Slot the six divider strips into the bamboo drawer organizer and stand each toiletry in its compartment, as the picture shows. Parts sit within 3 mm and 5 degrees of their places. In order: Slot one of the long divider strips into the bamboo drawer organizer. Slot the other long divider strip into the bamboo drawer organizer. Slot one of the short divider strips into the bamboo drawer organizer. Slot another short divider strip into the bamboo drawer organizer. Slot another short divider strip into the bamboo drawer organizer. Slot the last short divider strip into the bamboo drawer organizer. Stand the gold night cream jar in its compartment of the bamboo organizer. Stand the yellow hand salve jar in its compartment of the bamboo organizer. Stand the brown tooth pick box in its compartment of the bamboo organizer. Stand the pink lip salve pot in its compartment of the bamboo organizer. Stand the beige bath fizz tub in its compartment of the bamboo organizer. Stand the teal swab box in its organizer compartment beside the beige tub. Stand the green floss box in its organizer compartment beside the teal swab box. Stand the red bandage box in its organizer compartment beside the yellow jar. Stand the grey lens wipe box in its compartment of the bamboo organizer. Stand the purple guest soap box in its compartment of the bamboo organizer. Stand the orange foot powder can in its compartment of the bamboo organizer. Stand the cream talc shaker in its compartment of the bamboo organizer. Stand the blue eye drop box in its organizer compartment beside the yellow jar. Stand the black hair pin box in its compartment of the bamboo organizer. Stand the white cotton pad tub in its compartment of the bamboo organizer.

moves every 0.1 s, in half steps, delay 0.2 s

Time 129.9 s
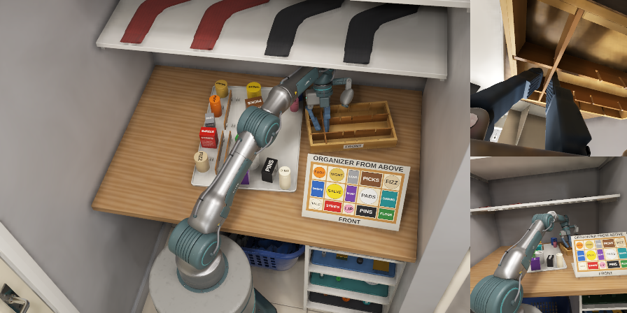C553 R550877554504590458600498503012e491810505

R498462498502496496500
R500468496502490494500
R500478496504478490500
R502490496508466486500
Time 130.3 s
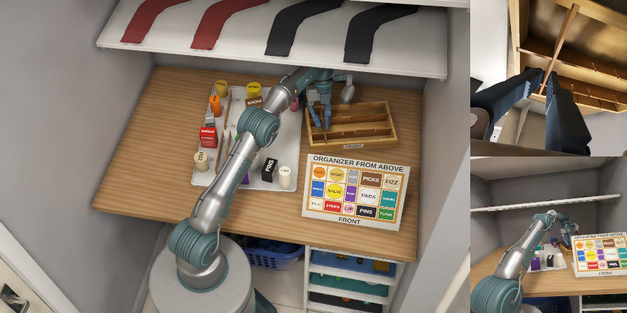C553 R550872554505591458600497504012e490809505

R500494496515458485500
R498496500519452486500
R487496508524444489500
R474494515529436496500
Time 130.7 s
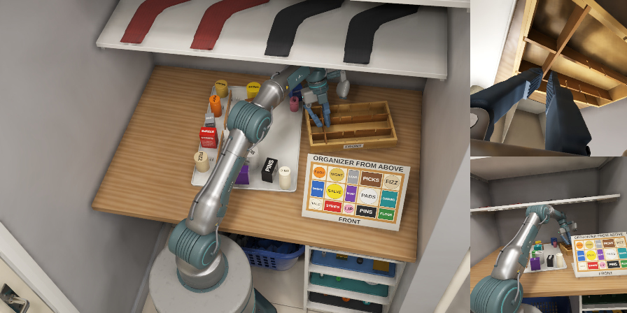C553 R551870553521592466596488525012e483795498

R462492522531432508500
R454492526530432517500
R448494534525436524500
R443494535521440529500
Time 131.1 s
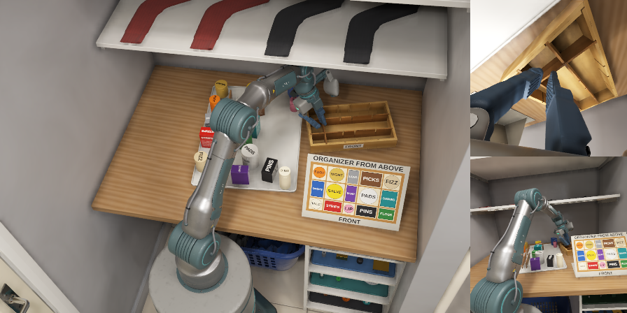C553 R546869556532595496576477561012e474779485

R441498538515438534500
R435500541511434538500
R429504548507430541500
R425504551502424541500
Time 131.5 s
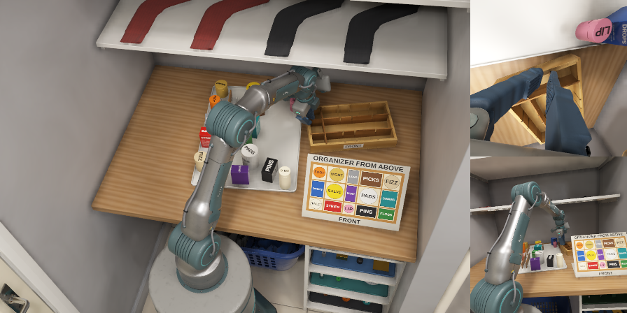C553 R535869563510598520547478586012e474776479

R423500554495422535500
R424496554491424528500
R423488552491428518500
R422482550491430509500
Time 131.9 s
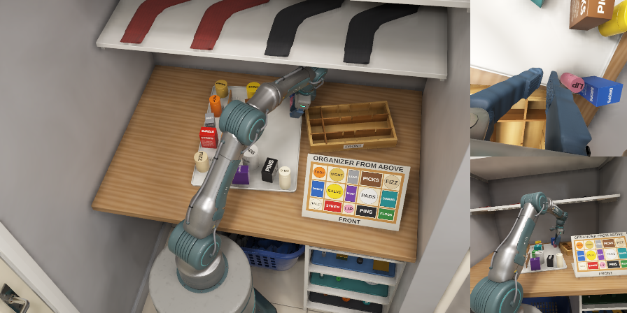C553 R521870574474595515502484599012e481787490

R412474551494428501500
R402472551498424495500
R392478544500426491500
R388488534500430490500
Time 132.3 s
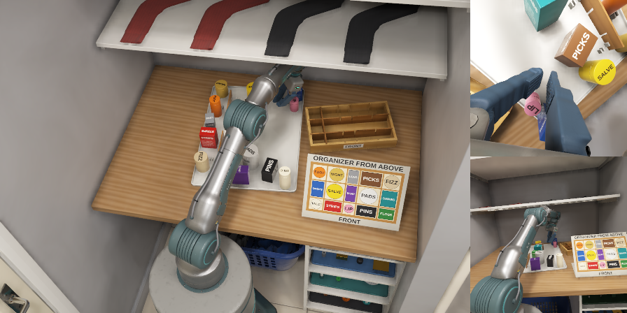C553 R506867585466594493453489588012e480803507

R386500521498434493500
R384508506495436494500
R390506491491442496500
R398496480488450497500
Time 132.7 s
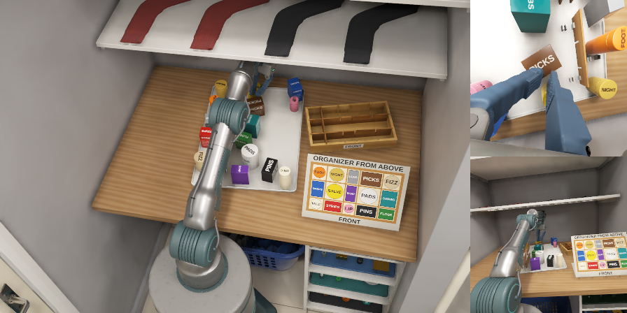C553 R483864593480596479415494553012e466809517

R422494476489464498500
R445494479491476498500
R473504485494486501500
R491516491
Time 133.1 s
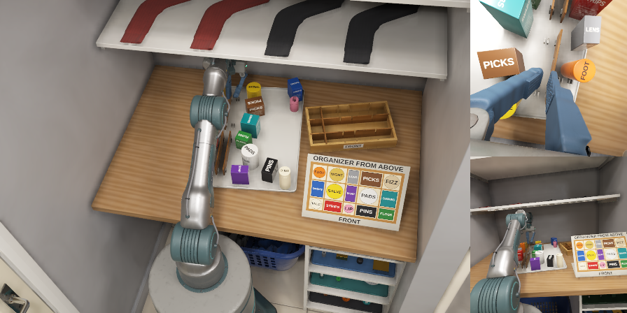C553 R462865591493594466402500519012e452806519

R499516496
hold
hold
R502498498
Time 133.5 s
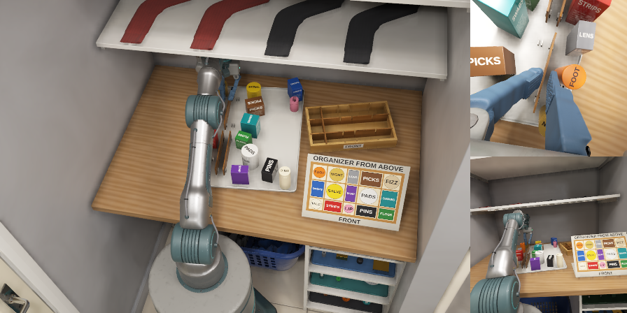C553 R459868589495593463401500513012e449805519

hold
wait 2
R504498498
hold
hold
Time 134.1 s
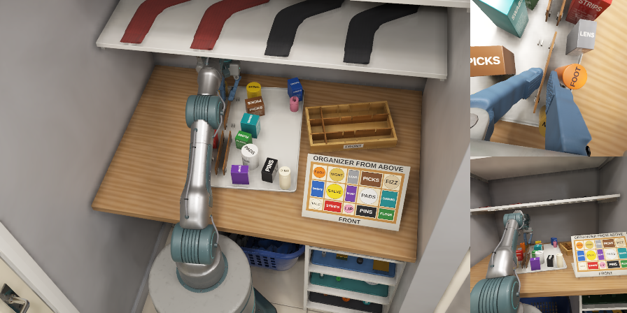C553 R459868589495593463401500513012e449806519

hold
R499506496
R499516496
R499524496
R499528496
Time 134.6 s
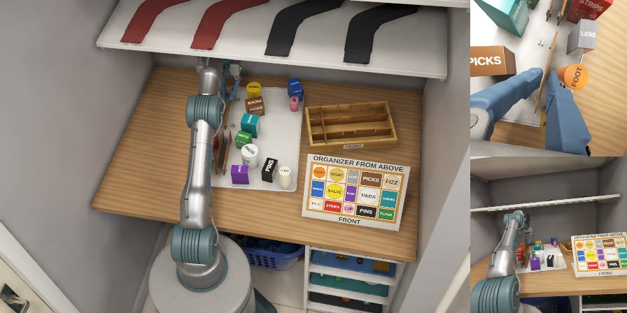C553 R459868589495593463401500513012e449806519

R501530496
R502528498
R504520498
R504510498500500500488
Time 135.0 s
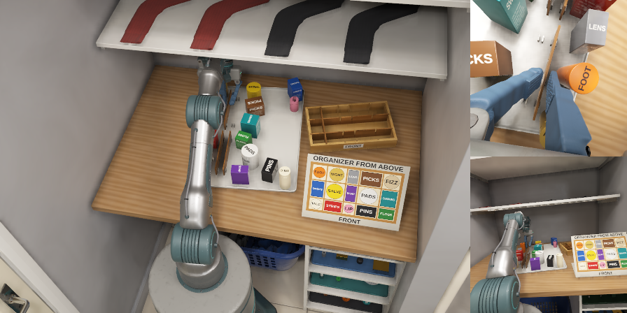C553 R459874589495593463401500513012e449806519

R504502498
hold
hold
R499494496
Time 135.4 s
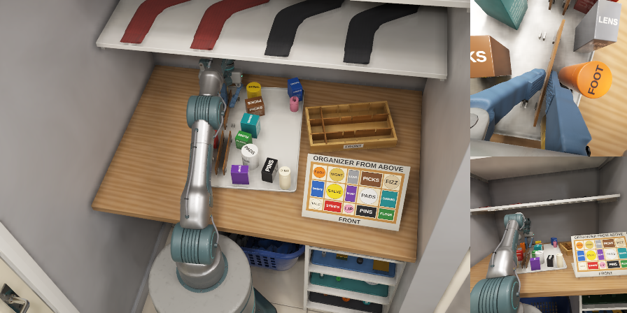C553 R460878589495593463401500513003e450807519

R499480496
R499466496
R501462496501502504500
R507464493502508512500
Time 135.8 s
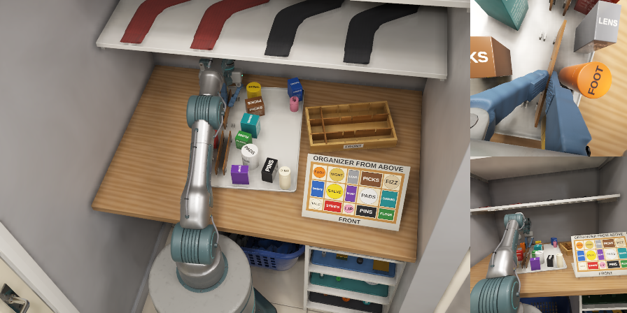C553 R460877589495593463401500513002e450806519

R516466486501518526500
R527464478500528542500
R537458471500540557500
R544452467500548562500
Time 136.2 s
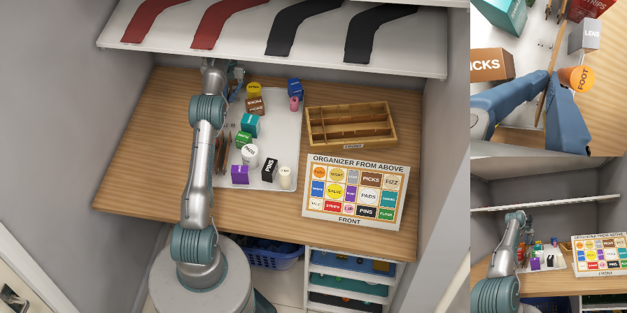C553 R461870588485592465402491519002e453805517

R550448465500554554500
R552452468496556543500
R562462473493556526500
R573474477491556513500
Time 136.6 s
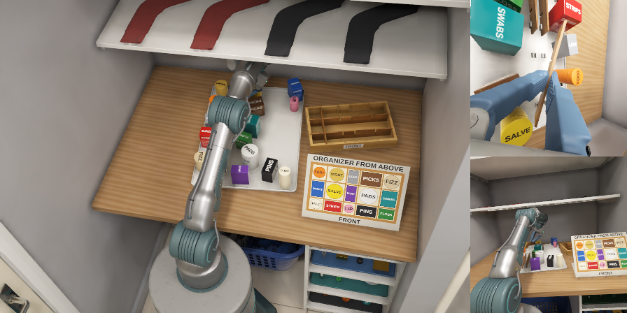C553 R470861582441577478424456547002e471800510

R594486477487558500500
R614496477482560490500
R626506477479562485500
R628512475476562482500
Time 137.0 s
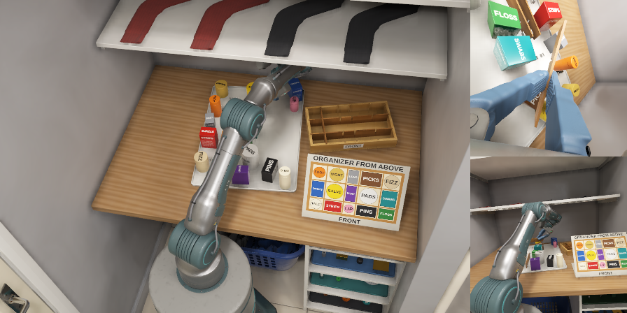C553 R485855577427569501456452576002e481794498

R628512472474564481500
R627512472472566483500
R627512470474568487500
R629514472474570491500
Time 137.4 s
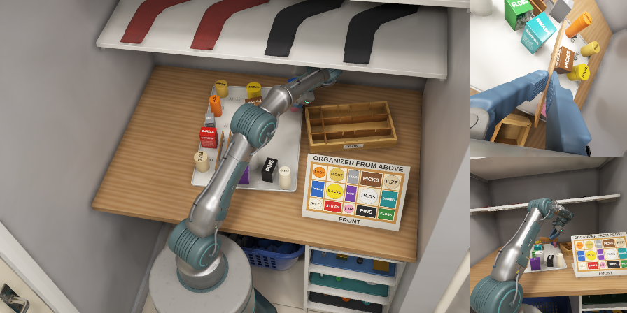C553 R512857572440577519491470595002e489791490

R630512470475572494500
R627510472479576497500
R629510474482578498500
R629510476484578500500
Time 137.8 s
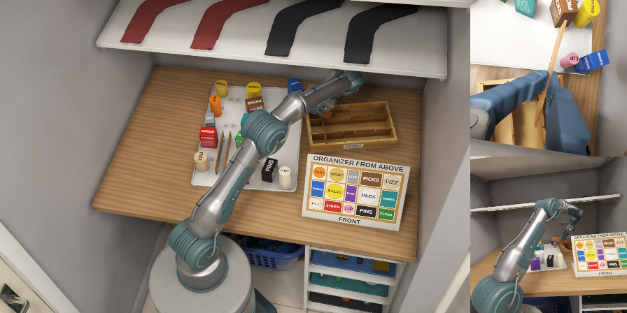C553 R540860566457585530538487591002e497793484

R631508479487578500500
R630506480490578502500
R623504483493574500500
R611502486496568500500
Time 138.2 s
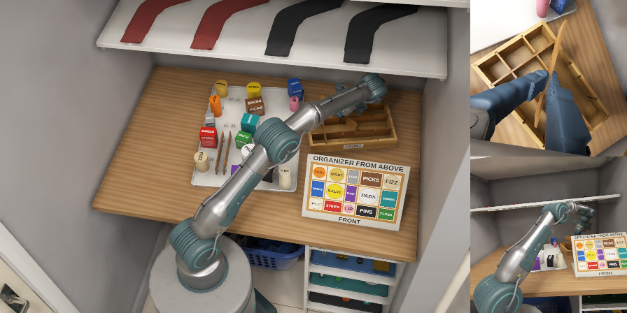C553 R567862561475589539582497558002e505799480

R586500493496554499500
R561502494499540498500
R533506498498522498500
R512508499500510498500
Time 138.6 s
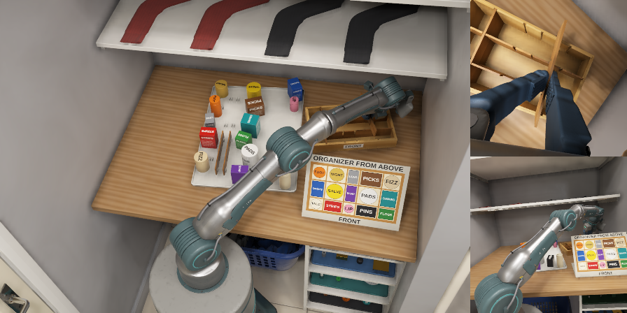C553 R590863557494590543599500513002e513808479

R502506500
hold
hold
hold
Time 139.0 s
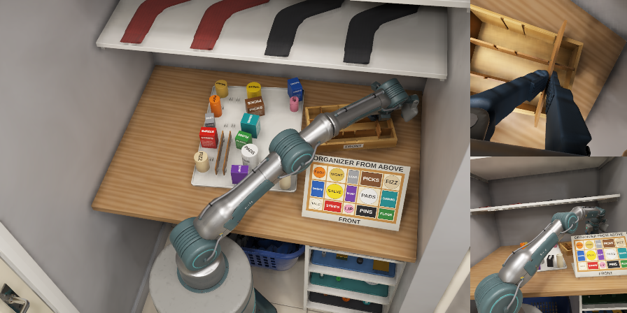C553 R595865557499590543600500503002e514810480

hold
hold
R492496498
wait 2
R496496500
hold
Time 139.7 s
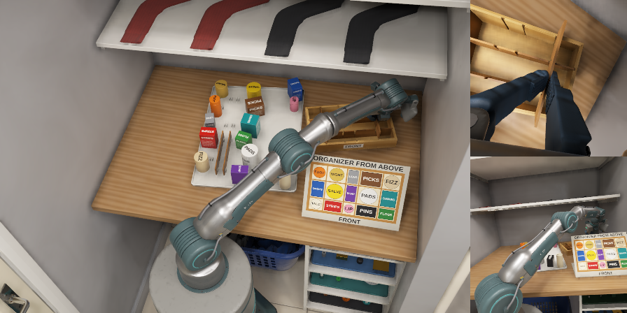C553 R595865557499590543600499503002e514809479

hold
R496498498500500498500
R496498498500500494500
R496500500502500492500
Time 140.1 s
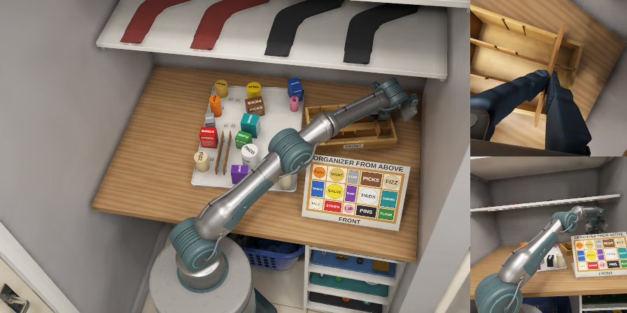C553 R595865557499590543600499503002e514809480

R496502498
R496506498
R498508498
R498508498
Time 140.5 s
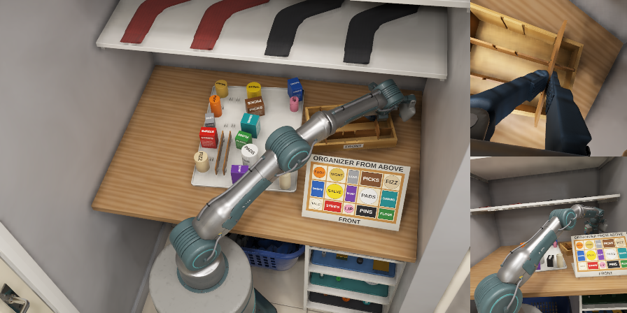C553 R595866557503590544600496503002e512806479

R496506496
R496506494500500500500
R496502494496500500500
R496506498494500500500
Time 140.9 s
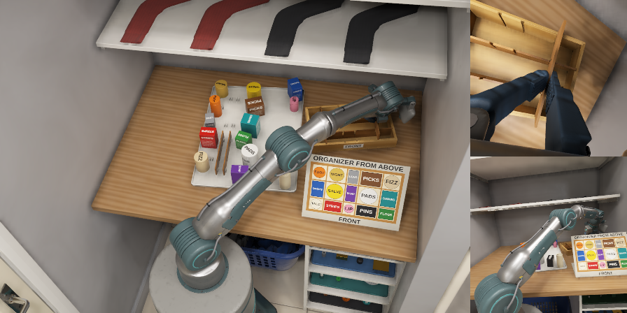C553 R595868557503590544600496503002e512806479

R496508498494500500500
R496510500496500500500
R496512500494500502500
R496512502494500502500
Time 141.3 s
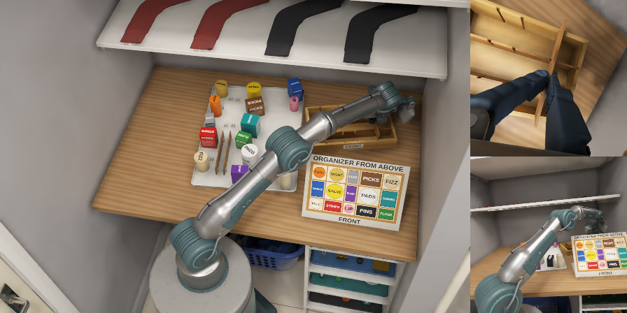C553 R595869557503591542600495503002e512807479

R496510500
R496508500
R496508500
R496508500
